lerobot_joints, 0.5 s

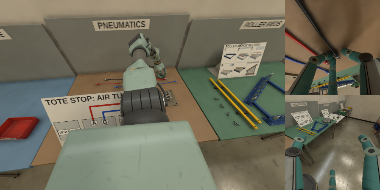R joints 100 113 -55 137 -78 62 -77, 318 -361 447, 83 43 -35, 28 -87 -40, 142, tips 0 -82 147, 71 41 147, -71 41 147. L joints 7 94 -58 53 -35 52 6, 279 782 17, 41 -2 -91, -1 100 -3, 19, tips 0 36 147, 6 -4 147, -8 -4 147. Torso joints 397. Base. Head 85 49. Camera 28 78 579, 6 65 -76, 100 -9 0
{"right_j1.pos": 100.5, "right_j2.pos": 113.5, "right_j3.pos": -54.5, "right_j4.pos": 136.6, "right_j5.pos": -78.3, "right_j6.pos": 62.0, "right_j7.pos": -76.7, "right_grip.pos": 100, "right_thumb_x.pos": 0.0, "right_thumb_y.pos": -81.8, "right_thumb_z.pos": 146.7, "right_index_x.pos": 70.7, "right_index_y.pos": 40.7, "right_index_z.pos": 146.7, "right_middle_x.pos": -70.7, "right_middle_y.pos": 40.7, "right_middle_z.pos": 146.7, "left_j1.pos": 7.1, "left_j2.pos": 94.5, "left_j3.pos": -58.0, "left_j4.pos": 52.9, "left_j5.pos": -35.0, "left_j6.pos": 52.4, "left_j7.pos": 5.5, "left_grip.pos": 13, "left_thumb_x.pos": 0.0, "left_thumb_y.pos": 35.5, "left_thumb_z.pos": 147.1, "left_index_x.pos": 6.5, "left_index_y.pos": -3.8, "left_index_z.pos": 146.9, "left_middle_x.pos": -8.0, "left_middle_y.pos": -3.8, "left_middle_z.pos": 146.7, "t1.pos": 397.0, "forward.pos": 0.0, "left.pos": 0.0, "turn_left.pos": 0.0, "pan.pos": 85.0, "tilt.pos": 49.1}

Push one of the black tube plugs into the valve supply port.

{"right_j1.pos": 100.4, "right_j2.pos": 113.4, "right_j3.pos": -54.4, "right_j4.pos": 136.7, "right_j5.pos": -78.4, "right_j6.pos": 62.0, "right_j7.pos": -76.6, "right_grip.pos": 100, "right_thumb_x.pos": 0.0, "right_thumb_y.pos": -81.8, "right_thumb_z.pos": 146.7, "right_index_x.pos": 70.7, "right_index_y.pos": 40.7, "right_index_z.pos": 146.8, "right_middle_x.pos": -70.7, "right_middle_y.pos": 40.7, "right_middle_z.pos": 146.8, "left_j1.pos": 7.0, "left_j2.pos": 94.1, "left_j3.pos": -58.2, "left_j4.pos": 52.6, "left_j5.pos": -34.7, "left_j6.pos": 52.4, "left_j7.pos": 5.1, "left_grip.pos": 0, "left_thumb_x.pos": 0.0, "left_thumb_y.pos": 23.8, "left_thumb_z.pos": 146.1, "left_index_x.pos": 3.3, "left_index_y.pos": -1.7, "left_index_z.pos": 147.0, "left_middle_x.pos": -3.0, "left_middle_y.pos": -1.8, "left_middle_z.pos": 146.7, "t1.pos": 397.0, "forward.pos": 0.0, "left.pos": 0.0, "turn_left.pos": 0.0, "pan.pos": 85.0, "tilt.pos": 49.1}
